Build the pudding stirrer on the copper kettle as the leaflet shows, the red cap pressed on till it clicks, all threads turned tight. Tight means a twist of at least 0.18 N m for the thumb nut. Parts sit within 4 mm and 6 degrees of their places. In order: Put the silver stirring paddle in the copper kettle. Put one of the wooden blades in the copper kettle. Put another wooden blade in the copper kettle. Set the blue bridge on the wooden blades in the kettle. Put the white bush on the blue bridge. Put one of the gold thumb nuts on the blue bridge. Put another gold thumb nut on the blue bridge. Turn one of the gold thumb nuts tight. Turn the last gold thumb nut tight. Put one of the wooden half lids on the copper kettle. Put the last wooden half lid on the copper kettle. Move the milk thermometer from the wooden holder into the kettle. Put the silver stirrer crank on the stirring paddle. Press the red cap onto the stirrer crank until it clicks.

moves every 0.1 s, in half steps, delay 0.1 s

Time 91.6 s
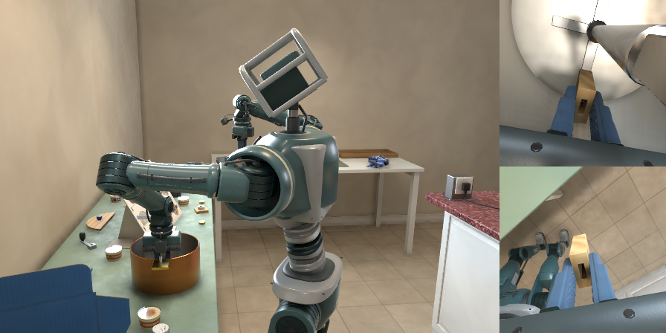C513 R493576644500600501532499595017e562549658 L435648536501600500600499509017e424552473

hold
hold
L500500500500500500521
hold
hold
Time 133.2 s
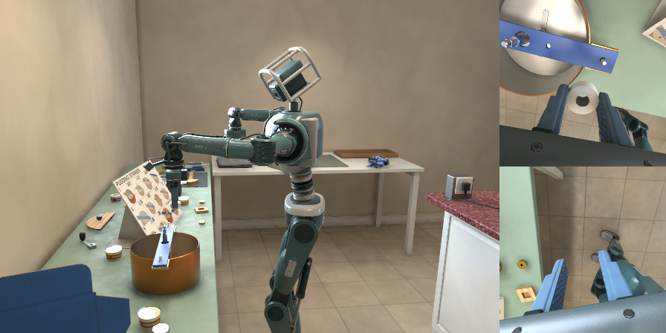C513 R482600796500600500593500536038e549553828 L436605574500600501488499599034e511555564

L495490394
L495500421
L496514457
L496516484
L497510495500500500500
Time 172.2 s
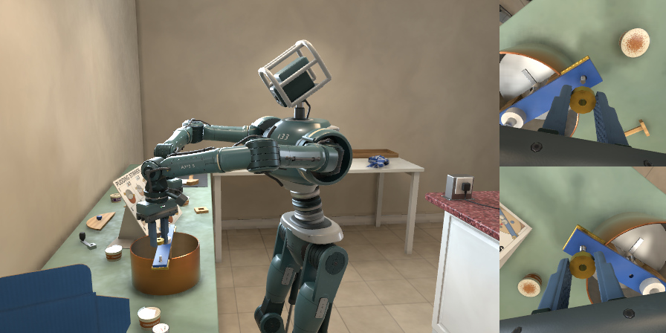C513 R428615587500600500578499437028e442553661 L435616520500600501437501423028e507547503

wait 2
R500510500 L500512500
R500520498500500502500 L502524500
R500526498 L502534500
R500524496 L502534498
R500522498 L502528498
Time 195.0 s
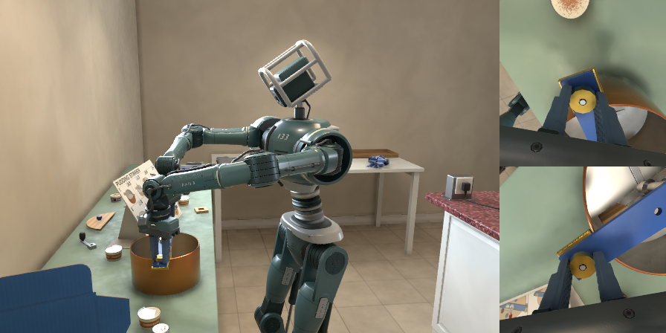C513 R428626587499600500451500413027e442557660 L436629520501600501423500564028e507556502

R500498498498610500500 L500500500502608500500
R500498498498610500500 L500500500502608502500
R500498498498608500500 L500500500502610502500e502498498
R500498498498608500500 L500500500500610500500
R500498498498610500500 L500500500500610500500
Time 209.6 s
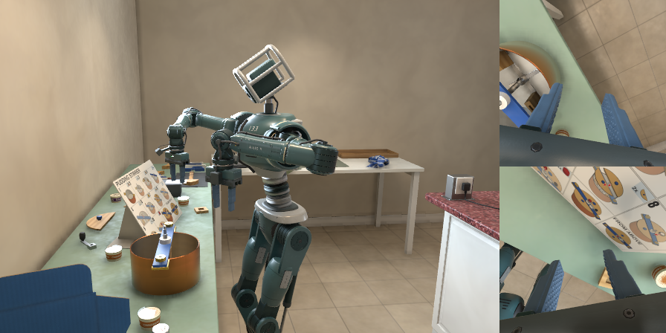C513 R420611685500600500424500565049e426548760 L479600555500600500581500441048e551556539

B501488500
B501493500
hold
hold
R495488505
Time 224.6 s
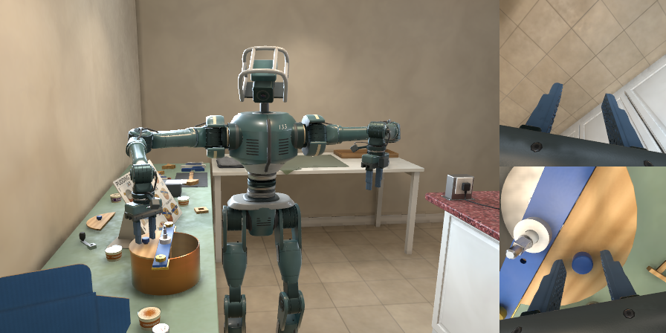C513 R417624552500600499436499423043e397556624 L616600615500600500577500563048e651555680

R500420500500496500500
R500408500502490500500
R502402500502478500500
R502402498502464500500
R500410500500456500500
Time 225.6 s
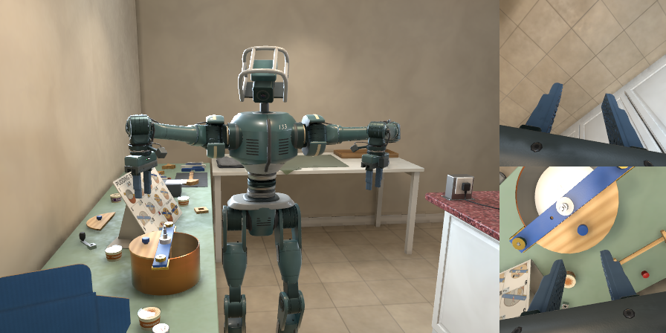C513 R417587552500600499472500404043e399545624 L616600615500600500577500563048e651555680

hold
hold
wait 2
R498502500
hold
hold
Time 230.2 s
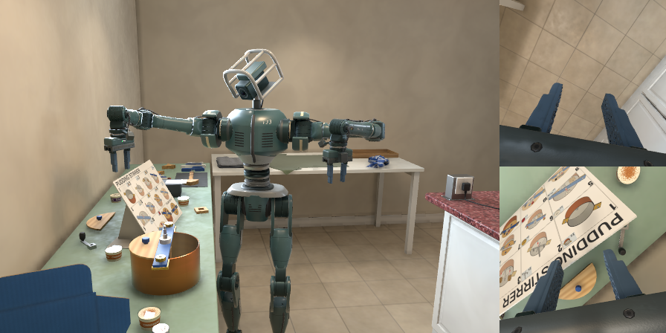C513 R373587637500600500449500414050e378547710 L586600637500600500592500539048e638555690

R435534576500488500500
R429552582500486500500
R429570579500486500500
R435580573500488500500
R439586571500488500500
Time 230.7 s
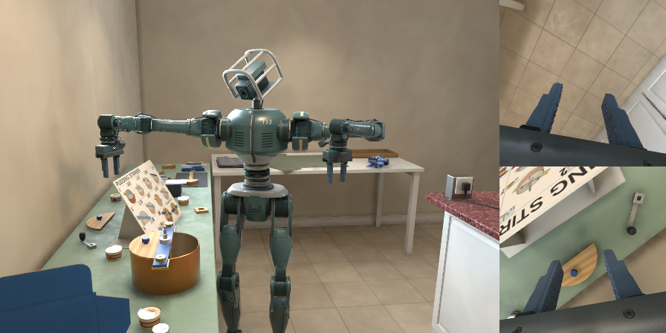C513 R355602656500600500459500409050e374555729 L586600637500600500592500539048e638555690

R439586571500488500500
R437586570501488501500
R437586570501488501500
R437586570499488501500
R441584568499488501500
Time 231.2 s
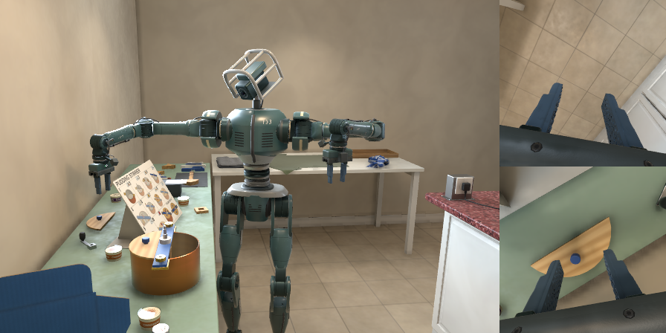C513 R339624675500600500470500405050e374560741 L586600637500600500592500539048e638555690

R449582559500490500500
R461576543500492500500
R477560522
R492540509
R499518501
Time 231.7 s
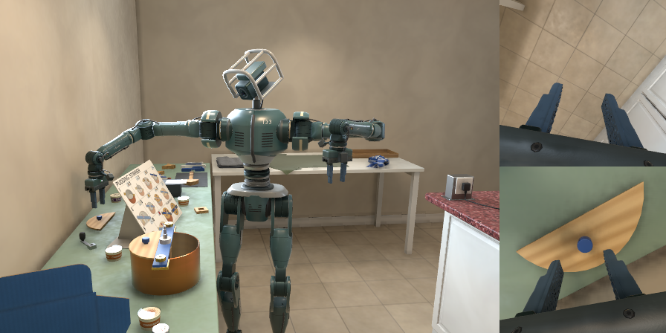C513 R331642684500600500475500403050e374561740 L586600637500600500592500539048e638555690

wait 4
R501500499
R501498499
hold
hold
hold
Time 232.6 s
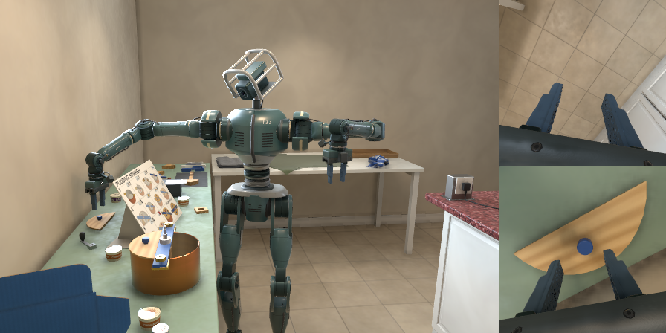C513 R331642684500600500475500403050e374561740 L586600637500600500592500539048e638555690

R500510497
R500520494
R498530496
R500536497
R500538500
R500536500
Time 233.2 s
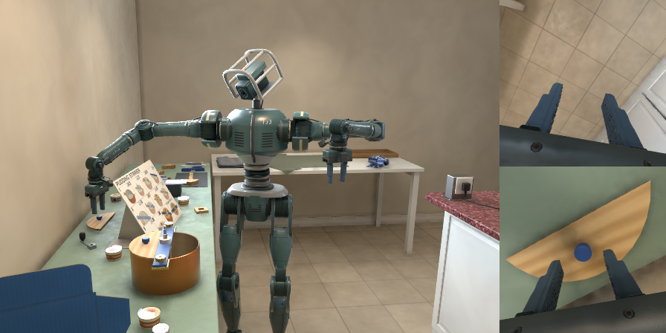C513 R331649683500600500475500403050e374563736 L586600637500600500592500539048e638555690

R500530500
R499524501
R500514500
hold
hold
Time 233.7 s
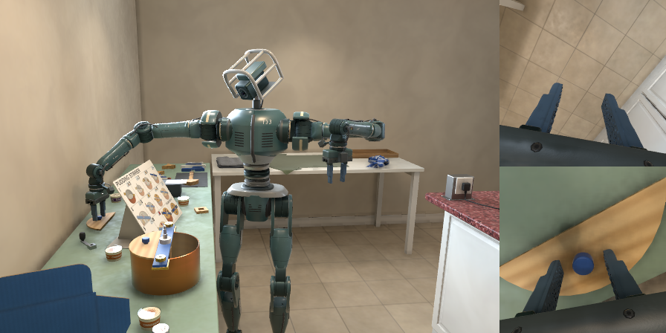C513 R331655683500600500475500403050e374564733 L586600637500600500592500539048e638555690

hold
R500500500500500500460
R500500500500500500460
R500500500500500500460
R500500500500500500462
hold
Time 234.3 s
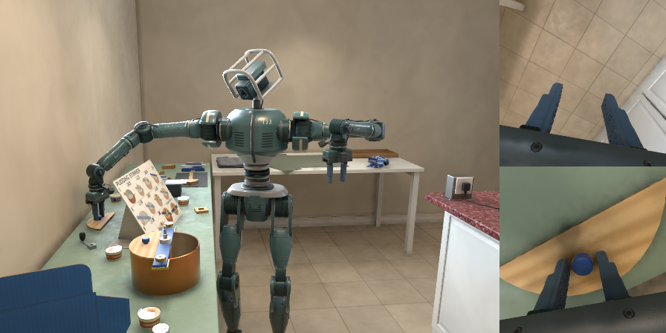C513 R331655683500600500475500403025e374564733 L586600637500600500592500539048e638555690

hold
R500492500
R500480500
R500458500
R501432499
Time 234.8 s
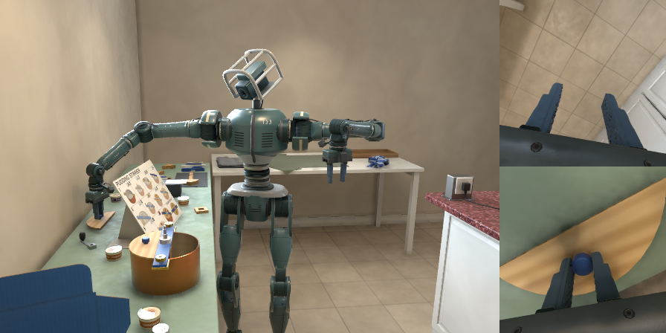C513 R331652683500600500475500403022e374563735 L586600637500600500592500539048e638555690

R505410497500502500500
R514400494500506500500
R526396491500510500500
R539394487500514500500
R551394482500518500500
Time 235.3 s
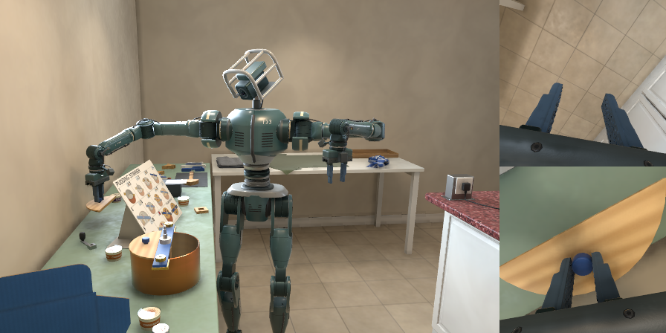C513 R335628682499600499470499405022e375561746 L586600637500600500592500539048e638555690

R563398478501522499500
R568400478501526499500
R570400476501526499500
R571400475499526499500
R572400473499528499500
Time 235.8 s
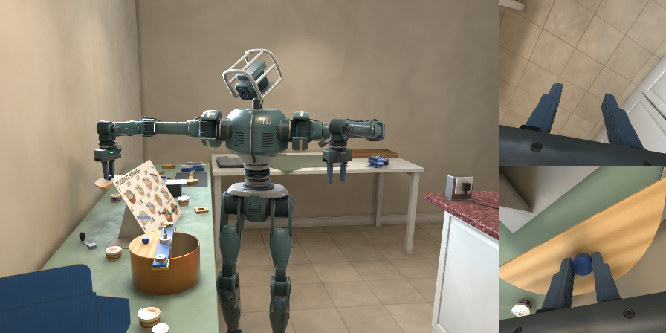C513 R351601677499600500451500413022e375559747 L586600637500600500592500539048e638555690

R581412473501530499500
R593428468501534499500
R607454464501540499500
R614476463500544500500
R618492461500546500500e500486455
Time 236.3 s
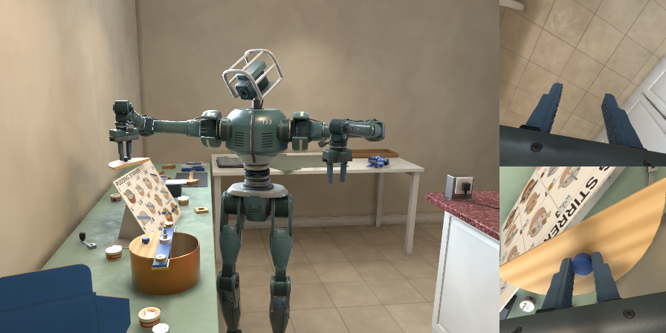C513 R375583669499600500426499432022e374557737 L586600637500600500592500539048e638555690

R620500460499546499500e502482450
R620504460500546497500e503476446
R620508462500546497500
R618518461501546499500
R615532461500546500500
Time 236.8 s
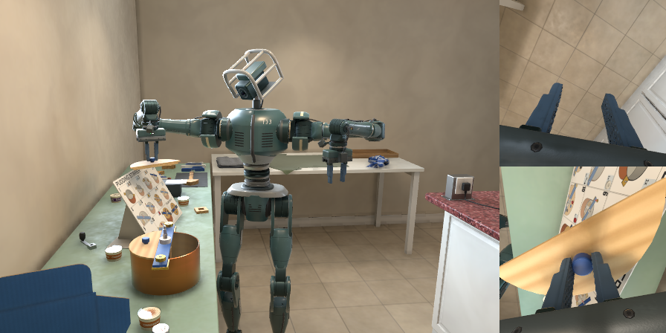C513 R405583659499600500406499467022e375551721 L586600637500600500592500539048e638555690

R611544463500544500500
R609552466499542499500
R606558466500542497500
R606560466499542499500e538500413
R604560465500542500500e546498410
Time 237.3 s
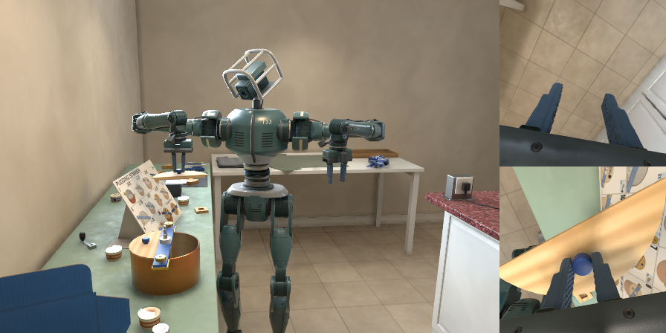C513 R433596650499600500400499505022e382550700 L586600637500600500592500539048e638555690

R604558465500540500500
R596554468499538499500
R584548473499534499500
R564536480500526500500
R543522485500516500500
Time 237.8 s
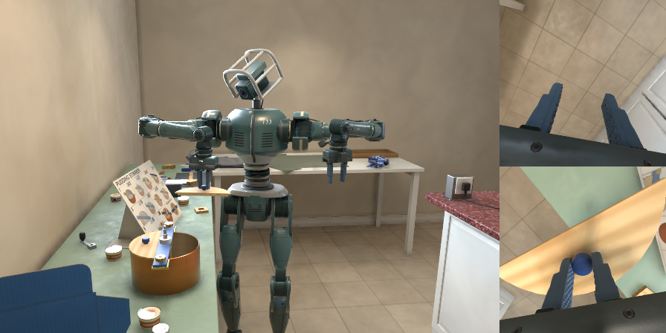C513 R458610642499600500407499537022e396553680 L586600637500600500592500539048e638555690

R522512490499508499500
R508504497499504499500
hold
hold
hold
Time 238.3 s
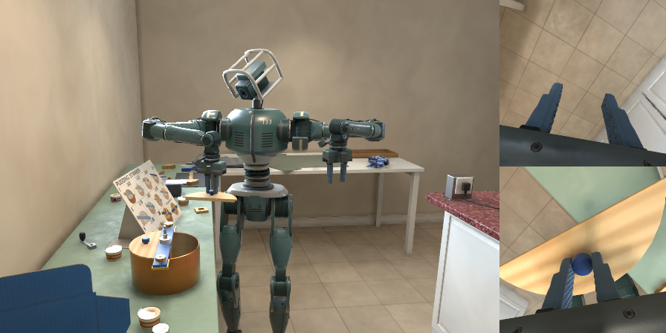C513 R462612640500600500409500542022e398553678 L586600637500600500592500539048e638555690

E507500
E526500
E556500
E590500
E621500
E644500
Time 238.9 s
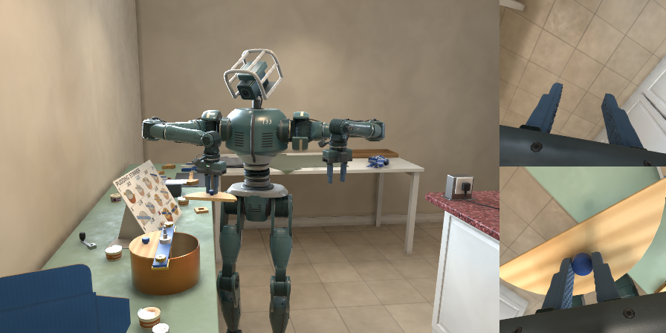C513 R462612640500600500409500542022e398553678 L586600637500600500592500539048e638555690

E656500
E657500
E647500
E627500
E597500
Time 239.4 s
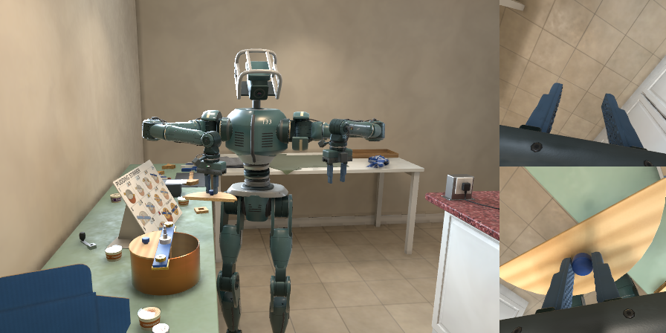C513 R462612640500600500409500542022e398553678 L586600637500600500592500539048e638555690

E561500
hold
hold
hold
hold
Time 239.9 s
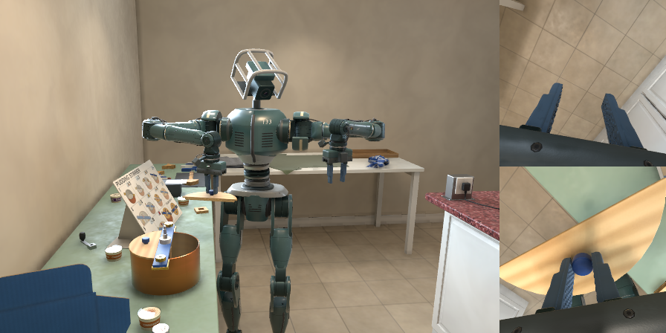C513 R462612640500600500409500542022e398553678 L586600637500600500592500539048e638555690

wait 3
B501501499
B502503497
B503505494
B503507491
B505510488
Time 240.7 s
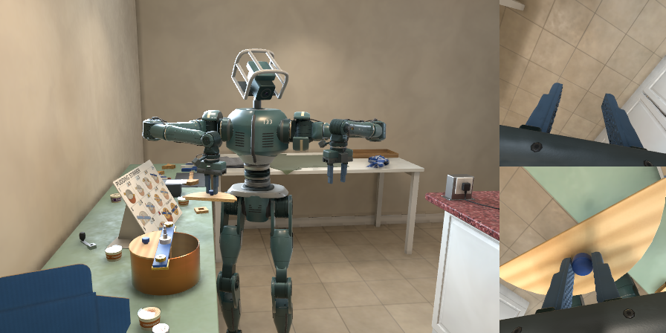C513 R463612640500600500410500544022e398553678 L586600634500600500593500538048e639555687

B506513485
B507515482
B508516479
B510519477
B511521475
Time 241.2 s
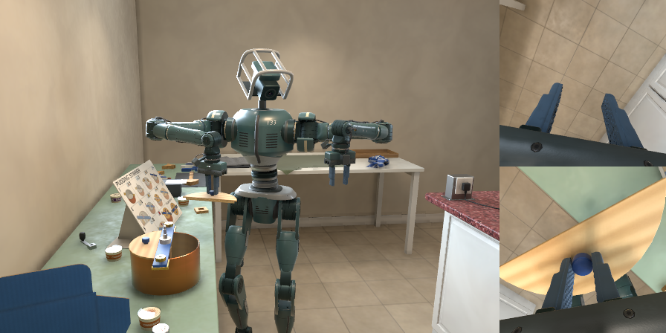C513 R463612638500600500413500550022e402553681 L586600624500600500595500531048e642555673

B512523472
B513524469
B514527467
B515528465
B516530463
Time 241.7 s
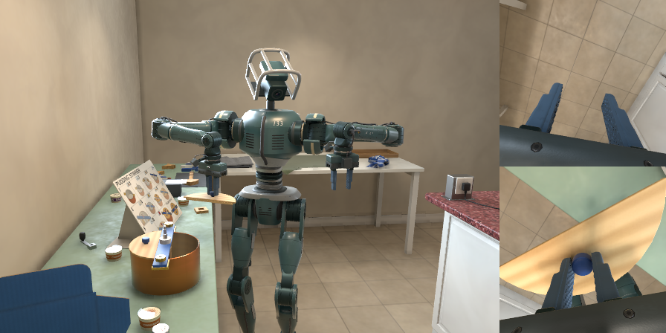C513 R464612635500600500419500559022e408553684 L585600607500600500598500521048e646555649

B517532461
B517533460
B518534458
B519536456
B520537454
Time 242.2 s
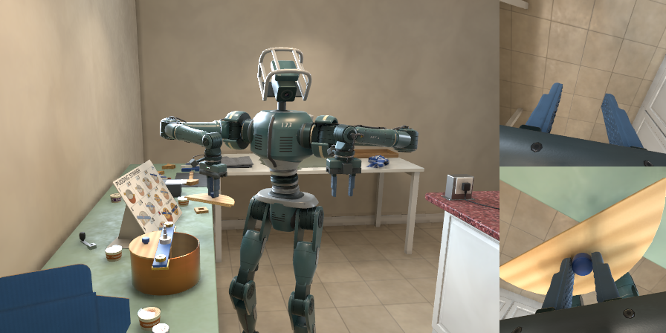C513 R465612630500600500429500570022e416553687 L580600585500600500600500506048e646555618

B520538453
B521538452
B521539451
B522540450
B522541450
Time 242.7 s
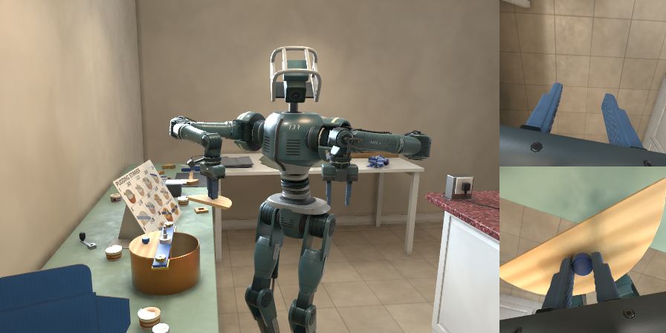C513 R464612625500600500442500582022e427553690 L570600560500600500599500488048e641555581

B522541450
B522541449
B523541449
B523541449
B522541449
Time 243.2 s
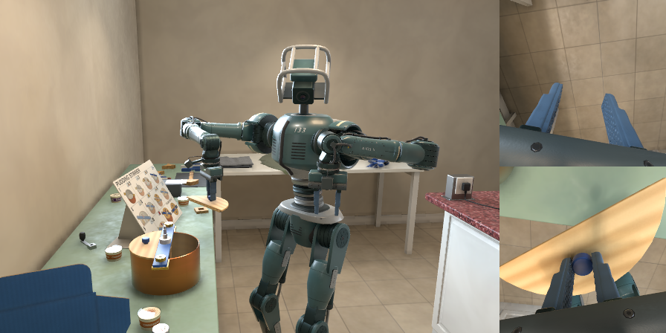C513 R463612619500600500458500591022e438553690 L555600536500600500595500470048e629555543

B522541449
B522541450
B522540451
B521539451
B521538452
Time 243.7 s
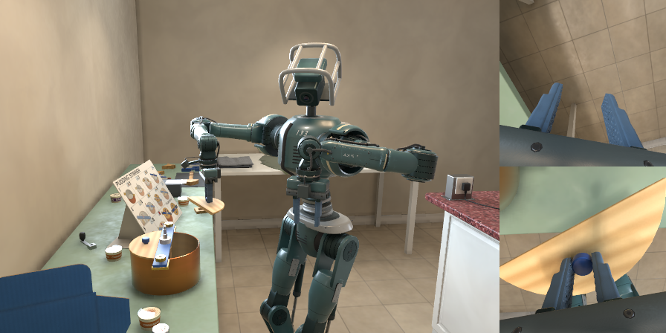C513 R461612614500600500475500597022e449553688 L536600516500600500588500453048e610555510

B520537453
B519536455
B519535457
B518534459
B517533460
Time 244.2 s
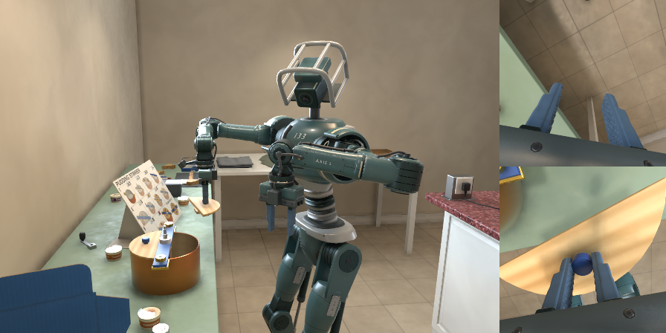C513 R458612610500600500491500600022e458553685 L517600501500600500580500440048e589555483

B516531461
B516529464
B515528466
B513526468
B512524470
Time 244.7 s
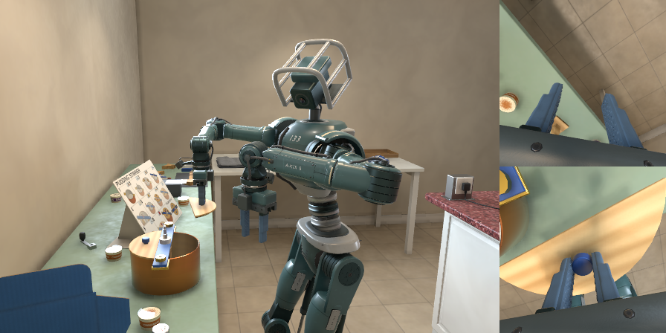C513 R455612607500600500504500600022e466553682 L499600492500600500571500430048e568555464

B511522473
B511520476
B509518478
B508516481
B507514483
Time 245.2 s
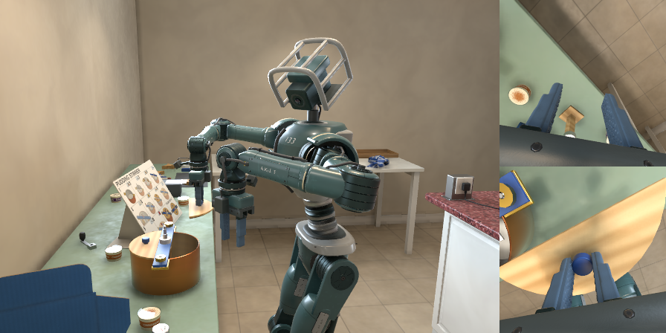C513 R454612606500600500513500599022e470553679 L487600487500600500565500424048e554555453

B506511486
B504509489
B503507492
B502504495
hold
